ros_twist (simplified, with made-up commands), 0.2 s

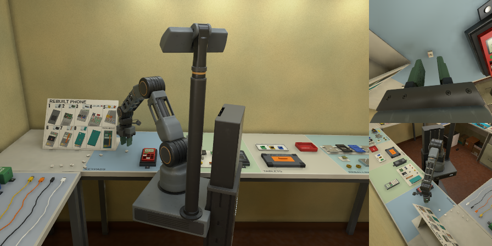R 444 -275 60, 0 0 -100, -99 16 0, 30. Base. Camera -260 1043 735, 25 -90 -35, -96 -28 4

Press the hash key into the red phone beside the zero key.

twist: {linear: {x: 0.000, y: -0.001, z: -0.002}, angular: {x: 0.00, y: 0.00, z: 0.00}}
gripper: {position: 0.030}
cmd_vel: {linear: {x: 0.000, y: 0.000}, angular: {z: 0.00}}
